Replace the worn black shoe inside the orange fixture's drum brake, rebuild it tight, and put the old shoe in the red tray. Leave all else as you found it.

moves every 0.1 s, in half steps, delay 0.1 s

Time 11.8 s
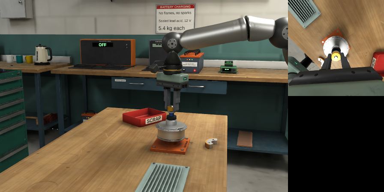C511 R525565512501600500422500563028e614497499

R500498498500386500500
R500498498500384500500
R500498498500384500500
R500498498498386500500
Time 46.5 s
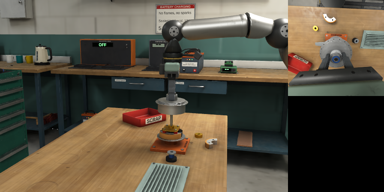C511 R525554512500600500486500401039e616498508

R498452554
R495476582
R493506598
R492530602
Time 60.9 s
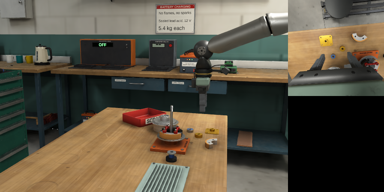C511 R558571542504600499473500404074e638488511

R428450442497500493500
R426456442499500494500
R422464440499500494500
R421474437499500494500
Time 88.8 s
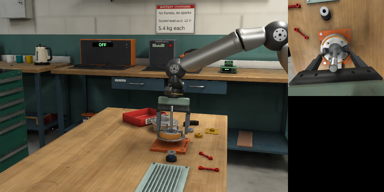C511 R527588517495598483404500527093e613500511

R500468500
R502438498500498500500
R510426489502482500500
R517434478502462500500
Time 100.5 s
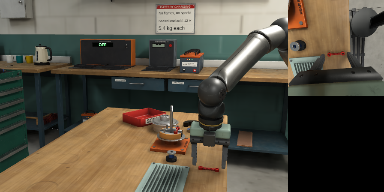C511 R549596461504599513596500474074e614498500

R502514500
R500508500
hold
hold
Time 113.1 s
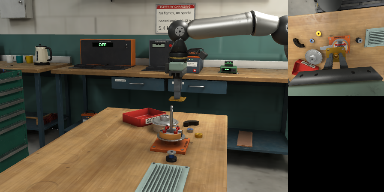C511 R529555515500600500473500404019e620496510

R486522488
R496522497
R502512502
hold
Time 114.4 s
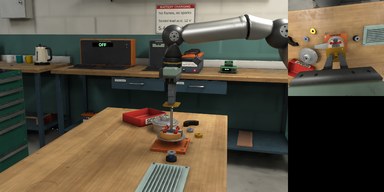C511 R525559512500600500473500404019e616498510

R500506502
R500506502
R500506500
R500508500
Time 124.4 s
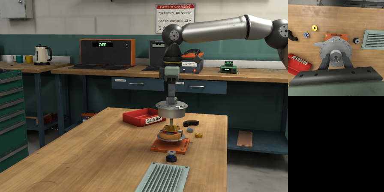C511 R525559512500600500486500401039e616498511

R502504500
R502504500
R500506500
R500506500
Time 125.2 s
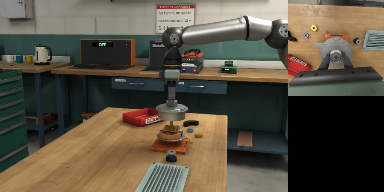C511 R525561512500600500486500401039e616498511

R500542500
R500554500
R500554500
R500546500
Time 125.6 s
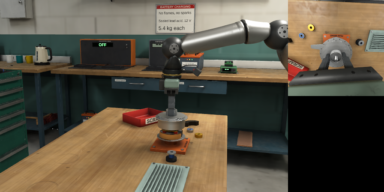C511 R525571512500600500486500401039e615499512

R500532500
R502518500
R500510500
R500504500
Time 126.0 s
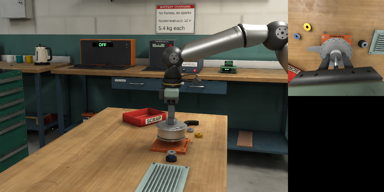C511 R525577512500600500486500401039e614500512

hold
hold
R500500500500500500513
hold
hold
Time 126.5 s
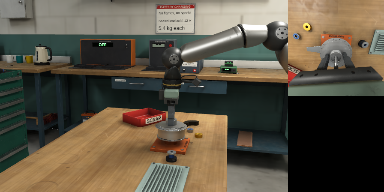C511 R525578512500600500486500401052e614500512

hold
R502490500
R502472500
R500450500
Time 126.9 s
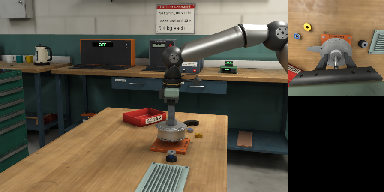C511 R525576512500600500486500401052e614500512

R498430500
R503424505
R512430516
R521454538
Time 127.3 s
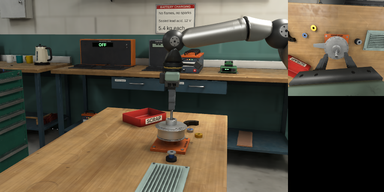C511 R526561513500600500486500401052e616498511

R533490562
R543522575500500500488
R545544578
R543558575
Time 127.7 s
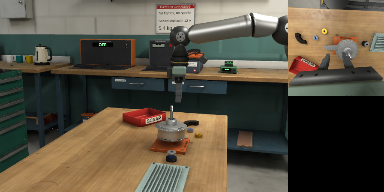C511 R534561526499600500486500401040e623495513

R541566575
R540570571e516502531
R539576565
R534578558
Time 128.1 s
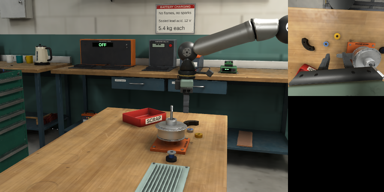C511 R542574541500600500486500401040e628494519

R525574546
R517562533
R509544518
R505526507
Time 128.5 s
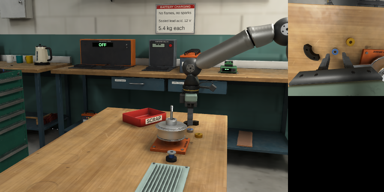C511 R548591551500600500486500401040e627496524

hold
hold
hold
hold
hold
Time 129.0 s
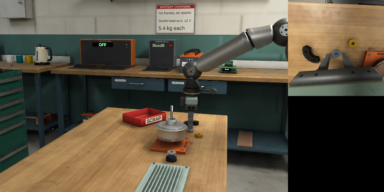C511 R549593552500600500486500401040e627497525

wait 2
R498512500
R498522500
R500522500
R500516500
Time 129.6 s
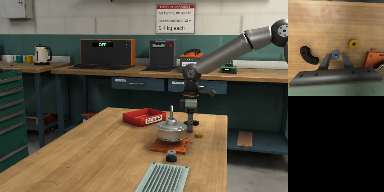C511 R549596552500600500486500401040e626498525

R500510500
hold
hold
R500500500500500500460
hold
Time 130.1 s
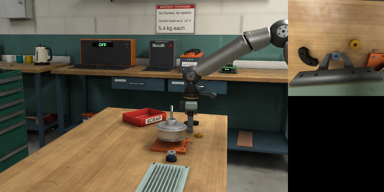C511 R549598552500600500486500401040e625498526

hold
hold
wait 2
R500490498
R498478498
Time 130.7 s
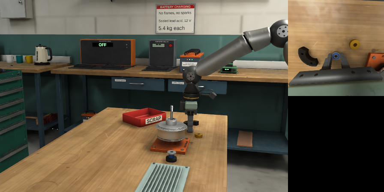C511 R549598552500600500486500401026e625498526

R494456489
R487438478
R480428460
R471428449
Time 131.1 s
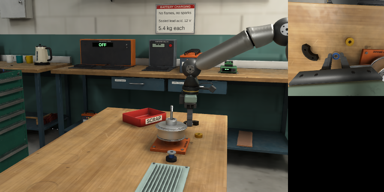C511 R548591550499600500486500401026e627496523

R466430442
R465434440
R463438436
R462440433
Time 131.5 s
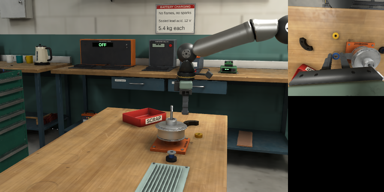C511 R540573537500600500486500401026e626494517

R462442433
R462446433
R463456436
R466468442
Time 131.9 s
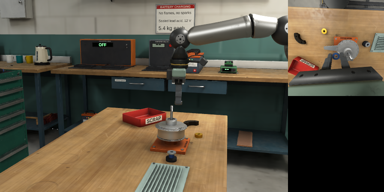C511 R532562524500600500486500401026e621496513

R474486456
R482504471
R492514487
R499520496
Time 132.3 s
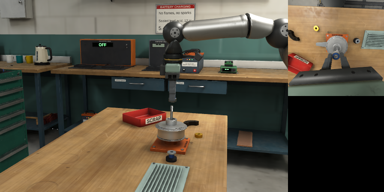C511 R525556512500600500486500401026e616498510

hold
R500504500
hold
hold
hold
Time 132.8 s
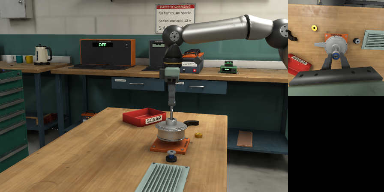C511 R525559512500600500486500401026e616498510

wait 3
R500500502
R498502502
R500506500
R500508500
R500508500
R500510500
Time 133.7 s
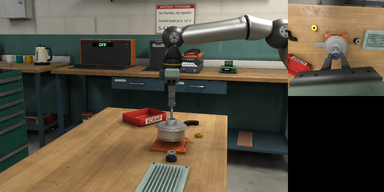C511 R525560512500600500486500401026e616498510

R500514500
R500514500
R500516500
hold
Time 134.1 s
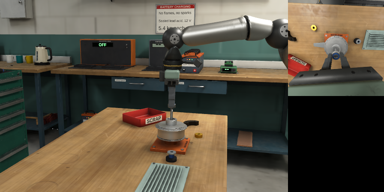C511 R525561512499600500486500401026e616498510

hold
hold
R500506500
R500502500500500500514
R500500500
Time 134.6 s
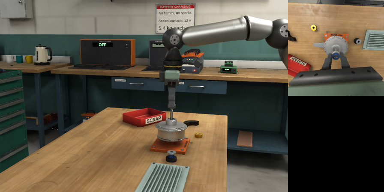C511 R525562512499600500486500401029e616498510

hold
hold
R500498500
R500492500
R500486500500500498500e497502508
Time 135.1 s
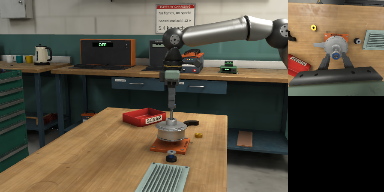C511 R525561512499600500486500401040e616498510

R500488500
R500496502
hold
R500498500500500500473
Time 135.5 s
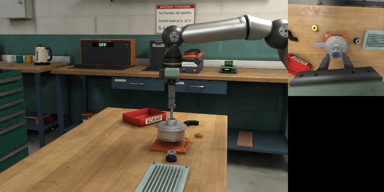C511 R525560512500600500486500401040e616498511

hold
hold
hold
R500502500
R500514500
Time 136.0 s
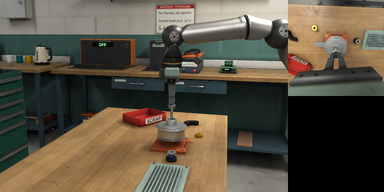C511 R525559512500600500486500401013e616498511

R500528500
R500538500
R500552500
R500554500
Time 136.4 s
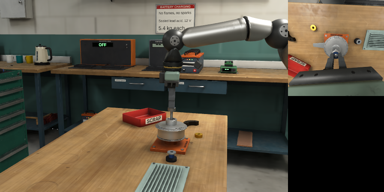C511 R525564512499600501486500401013e616498511

R500552502
R500548502
R500542500
R502536500
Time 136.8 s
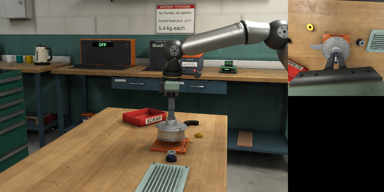C511 R525571512499600500486500401013e615499512

R502536500
hold
hold
R502514500
R502492500
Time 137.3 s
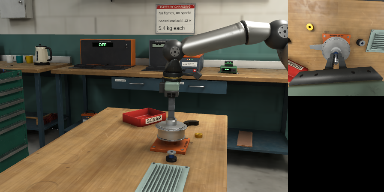C511 R525572512499600501486500401013e615499512

R502458500
R501430496
R498442484
R497468465
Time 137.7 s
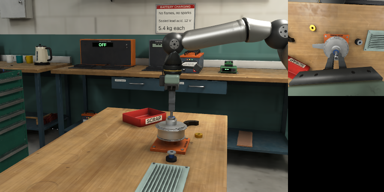C511 R525563512500600500486500401013e616498511

R494494434
R494520418
R495544416
R494556418498500500537
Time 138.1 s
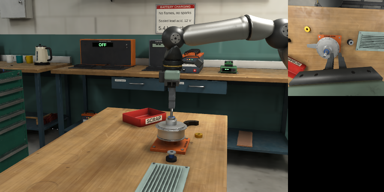C511 R524562499500600501486501401013e614498506

R495570428
R495578441
R498576459
R498570473e482514501
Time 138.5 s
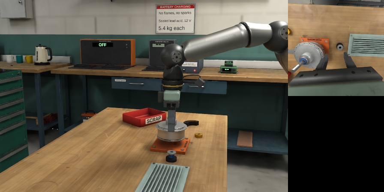C511 R523576483500600500486500401050e610501502

R500552488e485512504
R499534496e491508503
R500516498
hold
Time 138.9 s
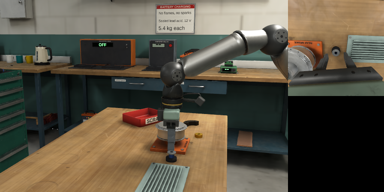C511 R523588480500600500486500401050e606503502

hold
hold
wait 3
R500518502
R500536502
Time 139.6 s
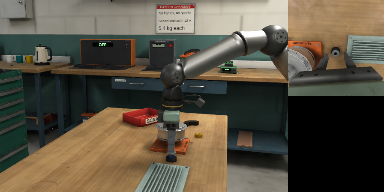C511 R523589480500600500486500401050e606503502

R500540502
R500534500
R500526500
R500518500
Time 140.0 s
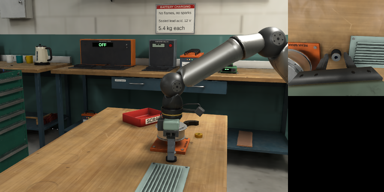C511 R523597480500600500486500401050e604505502

R500508500
hold
R500500500502500500460
R500500500502500500460
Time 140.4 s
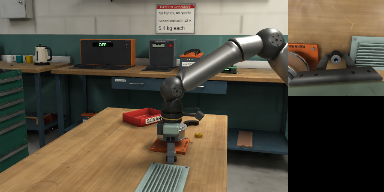C511 R523599480500600500486500401050e603506502

R500500500500500500461
hold
hold
hold
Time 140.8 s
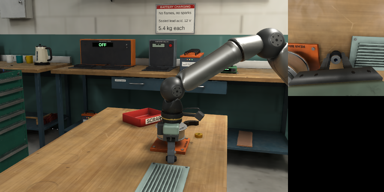C511 R523599480500600500486500401035e603506502

R500490500
R500476500
R501452504
R500428510
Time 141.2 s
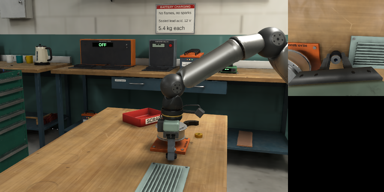C511 R523595480500600500486500401035e604505502

R501412518
R502408529
R504410543
R504414555
